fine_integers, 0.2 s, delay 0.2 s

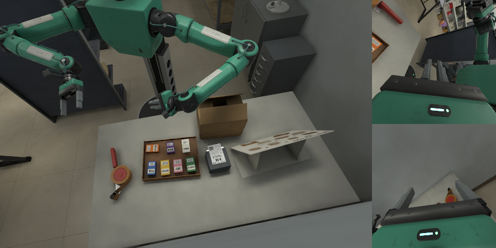R 628 -18 450, 86 42 -31, 25 -85 -46, 110. L 451 269 356, 0 -91 -41, -47 -37 81, 14. Base. Camera 896 642 1066, -47 -22 -86, -31 95 -7
62753,-1769,45014,-21784,630,-14021,11000,45090,26857,35621,19511,-4813,3138,1383,0,0,0

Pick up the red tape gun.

62792,-1392,44980,-21814,630,-14031,11000,45131,27228,35527,19499,-4796,3149,1383,214,-1127,-254
